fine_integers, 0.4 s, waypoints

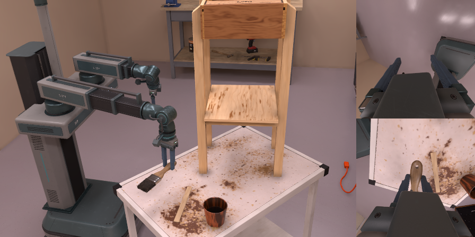R 660 -354 130, -2 -6 -100, 94 -35 0, 29. L 415 181 163, -20 47 -86, 16 -85 -50, 80. Camera 1124 -1602 1096, -27 83 -49, 96 27 -7
65992,-35405,12978,25531,17670,-842,2915,41501,18139,16327,-26040,-2759,2042,8000

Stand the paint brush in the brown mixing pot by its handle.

73237,-37932,14440,27851,16808,5152,0,41475,18148,16341,-26038,-2760,2046,8000
